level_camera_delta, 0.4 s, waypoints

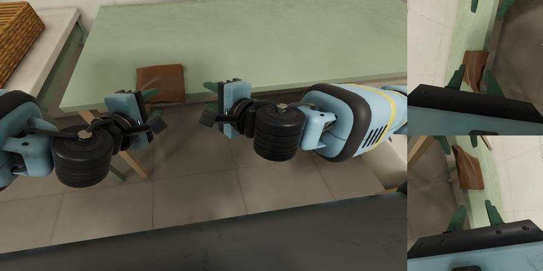R 15 305 306, -49 40 78, -6 -90 42, 45. L -118 307 285, 26 41 88, 7 90 -44, 45. Base. Head -8 58. Camera 1179, 0 85 53, 100 0 0

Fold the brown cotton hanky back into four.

R501500500 L501500500 B510542500 E500500
